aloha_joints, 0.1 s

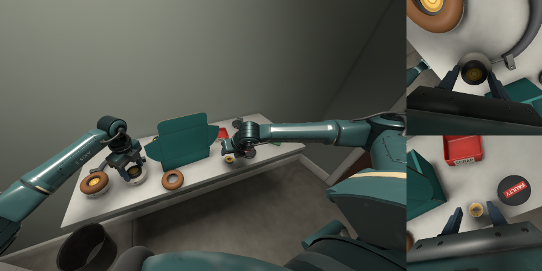R joints 79 70 -96 120 -131 66 73, 474 -319 58, 49 -10 -86, -21 -98 0, 56. L joints 66 15 -64 71 -119 99 98, 543 80 48, 1 0 -100, 76 -65 1, 64. Torso joints 358. Base. Head -23 38. Camera 109 -34 498, 73 -31 -61, -39 -92 0
[1.150, 0.262, -1.116, 1.246, -2.075, 1.727, 1.704, 0.59, 1.382, 1.218, -1.683, 2.087, -2.287, 1.148, 1.268, 0.51, 0.358, 0.000, 0.000, 0.000, -0.402, 0.660]

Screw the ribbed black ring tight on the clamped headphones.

[1.123, 0.247, -1.067, 1.245, -2.122, 1.756, 2.133, 0.59, 1.382, 1.218, -1.683, 2.086, -2.288, 1.148, 1.268, 0.51, 0.358, 0.000, 0.000, 0.000, -0.402, 0.660]
